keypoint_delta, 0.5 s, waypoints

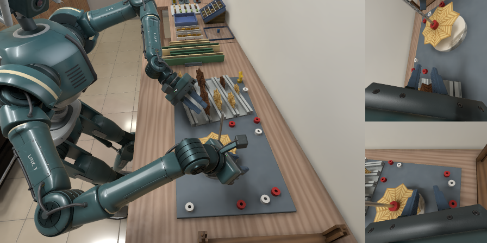R 142 507 302, 65 69 31, 43 0 -90, 35. L 47 496 527, 73 57 -37, -61 79 2, 25. Base. Camera 635, -3 73 68, 100 4 0

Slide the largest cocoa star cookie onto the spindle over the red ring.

R534559459529500456499499447 L539437529431553535454579542 B500500500
